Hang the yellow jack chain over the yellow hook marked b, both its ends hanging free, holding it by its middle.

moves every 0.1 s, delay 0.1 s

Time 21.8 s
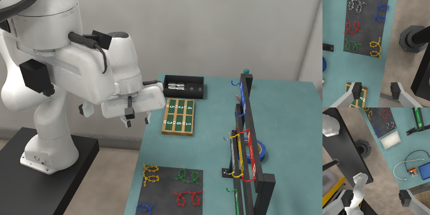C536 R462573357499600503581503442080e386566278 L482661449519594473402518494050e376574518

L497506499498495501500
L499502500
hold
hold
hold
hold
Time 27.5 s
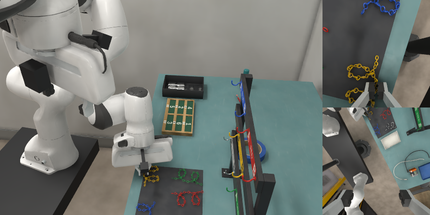C536 R462573357500600504581502442080e386566278 L486701434504595471401500486005e436572507

L501486500500500499500e486501516
L501476500500501497500e476497516
L501467500499501495500e465496518
L501458500498502492500e457499523
L501453499499502488500e452504526
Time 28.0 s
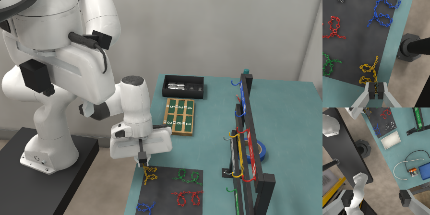C536 R462573357499600503581503442080e386566279 L486689433510595470401506488005e425573516

L501449500499502486500e451509527
L503450498499503485500e455512523
R500500500 L505452496499503484500e464511517
L510458489500503483500e478502503
L516465481500503482500
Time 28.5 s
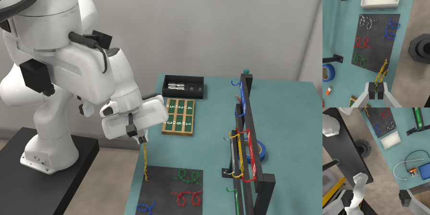C536 R462573357499600503581503442080e386566279 L488662432535588468407535492005e400577528

L521473473500503482500
L524479468500503482500
L526482464500503482500e520470443
L526484462501503483500e524479449
L527485463501503483500
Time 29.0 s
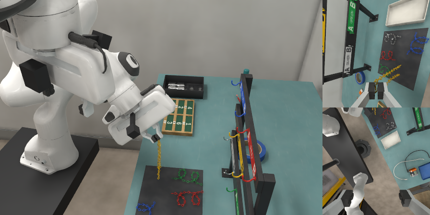C536 R462573357499600503581503442080e386566279 L500648416562571467424564496005e403565508

L527484464501502483500
L527483465502502483500
L526482465503501482500
L526482464502501482500
L526482464502501482500
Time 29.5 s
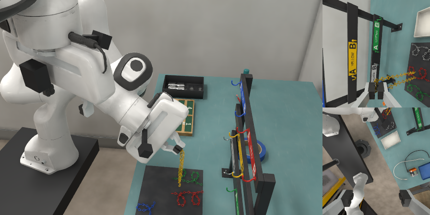C536 R462573357499600503581502442080e386566278 L515639396581548466449586501005e414560488

L526483465503500482500
L525483466503499482500
L521485470502499485500
L516489477501500488500
L511493486501500492500
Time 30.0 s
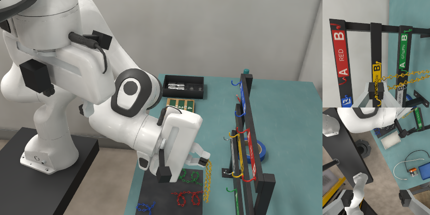C536 R462573357499600503581503442080e386566279 L528629377592523467478597505005e416560465

L506497494501499496500
L503499499
L501499500500500499500
hold
hold
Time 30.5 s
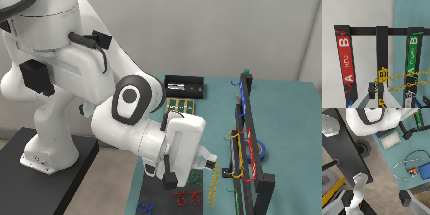C536 R462573357499600503581502442080e386566278 L531628374593517468484599506005e416561459

hold
hold
hold
hold
hold
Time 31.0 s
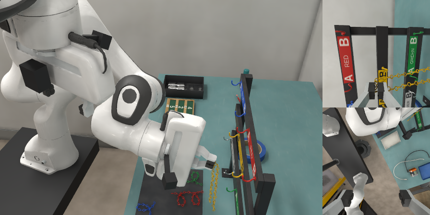C536 R462573357499600503581502442080e386566278 L531628375593517468484599506005e416561459

hold
hold
hold
hold
hold
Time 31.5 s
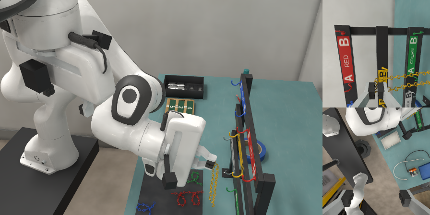C536 R462573357499600503581502442080e386566278 L531628375593517468484599506005e416561459

hold
hold
hold
hold
hold
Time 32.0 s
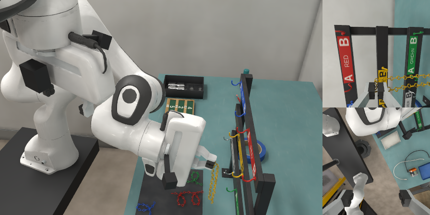C536 R462573357499600503581502442080e386566278 L531628375593517468484599506005e416561459

hold
hold
hold
hold
hold
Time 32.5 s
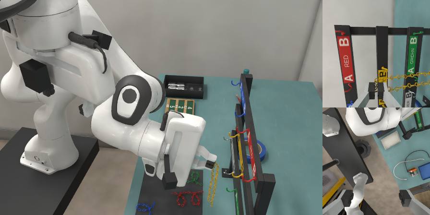C536 R462573357499600503581502442080e386566278 L531628375593517468484599506005e416561459

hold
hold
hold
hold
hold
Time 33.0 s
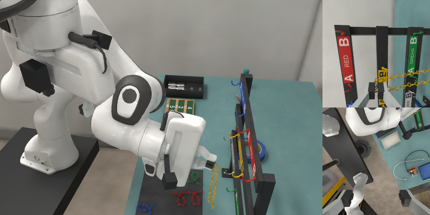C536 R462573357499600503581502442080e386566278 L531628375593517468484599506005e416561459

hold
hold
hold
hold
hold
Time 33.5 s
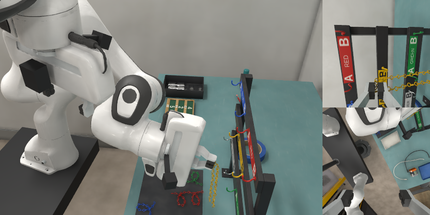C536 R462573357499600503581502442080e386566278 L531628375593517468484599506005e416561459

hold
hold
hold
hold
hold
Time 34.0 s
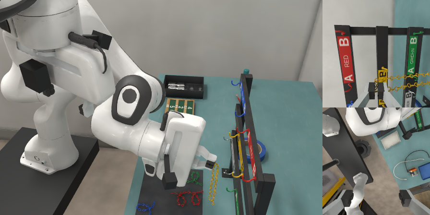C536 R462573357499600503581502442080e386566278 L531628375593517468484599506005e416561459

hold
hold
hold
hold
hold
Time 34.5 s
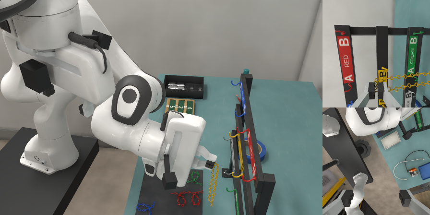C536 R462573357499600503581502442080e386566278 L531628375593517468484599506005e416561459

hold
hold
hold
hold
hold
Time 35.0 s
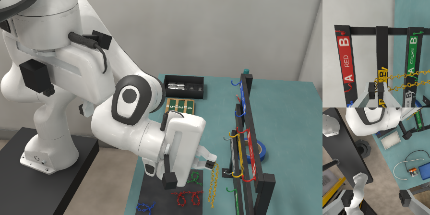C536 R462573357499600503581502442080e386566278 L531628375593517468484599506005e416561459

hold
hold
hold
hold
hold
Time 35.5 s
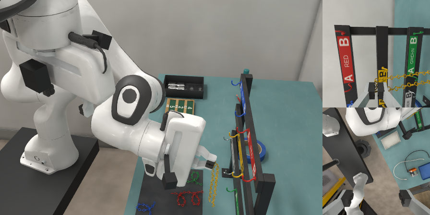C536 R462573357499600503581502442080e386566278 L531628375593517468484599506005e416561459

hold
hold
hold
hold
hold
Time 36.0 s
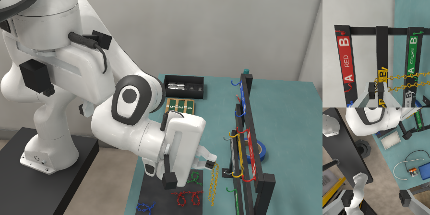C536 R462573357499600503581502442080e386566278 L531628375593517468484599506005e416561459

hold
hold
hold
hold
hold
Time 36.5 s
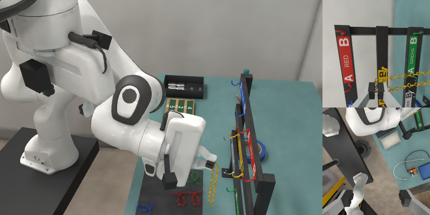C536 R462573357499600503581502442080e386566278 L531628375593517468484599506005e416561459

hold
hold
hold
hold
hold
